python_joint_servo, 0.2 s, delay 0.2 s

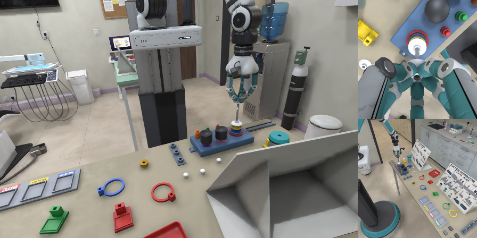R joints -35 39 112 1 30 -145, 456 283 1047, -1 0 -100, -100 1 1, 11, tips 0 -15 146, 13 -5 145, 8 10 146, -8 11 146, -13 -5 145. Torso joints 914. Base. Camera 1064 8 1319, -87 7 -48, 12 99 -7
arm.servo_j([-0.615, 0.674, 1.950, 0.015, 0.517, -2.534])
arm.gripper.move(0.011)
arm.move_thumb(0.000, -0.015, 0.146)
arm.move_index(0.013, -0.005, 0.145)
arm.move_middle(0.008, 0.010, 0.146)
arm.move_ring(-0.008, 0.011, 0.146)
arm.move_little(-0.013, -0.005, 0.145)
torso.move(0.914)
base.move(0.000, 0.000, 0.000)

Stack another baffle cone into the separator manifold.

arm.servo_j([-0.616, 0.690, 1.949, 0.015, 0.502, -2.534])
arm.gripper.move(0.000)
arm.move_thumb(0.000, -0.007, 0.142)
arm.move_index(0.005, -0.002, 0.141)
arm.move_middle(0.006, 0.005, 0.143)
arm.move_ring(-0.004, 0.003, 0.141)
arm.move_little(-0.005, -0.003, 0.141)
